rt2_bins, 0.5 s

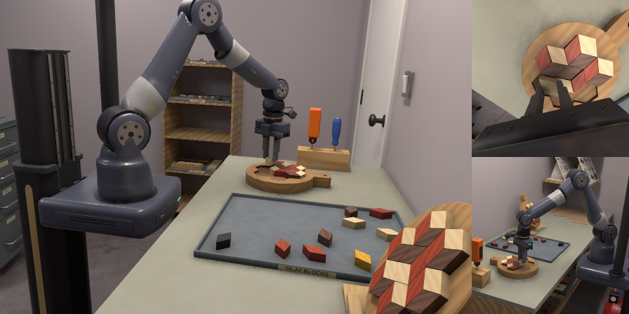R 412 343 82, 0 1 -100, 88 -48 0, 28. Base. Camera 513 -855 404, -17 95 -27, 98 19 4

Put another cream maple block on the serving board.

0 129 127 115 128 128 128 253 128 128 128
